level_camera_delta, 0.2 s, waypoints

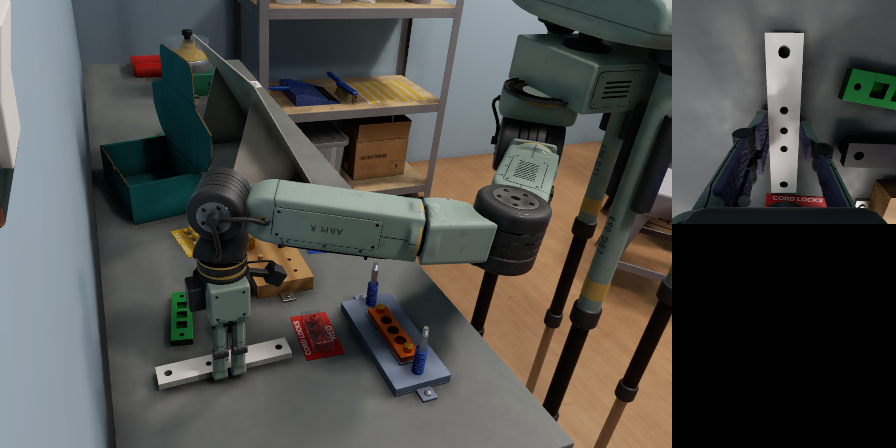R -117 586 601, 0 100 0, -39 0 92, 34. Base. Camera 611, 4 51 86, 100 -7 0

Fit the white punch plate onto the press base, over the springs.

R502471500497497504490 B500500500
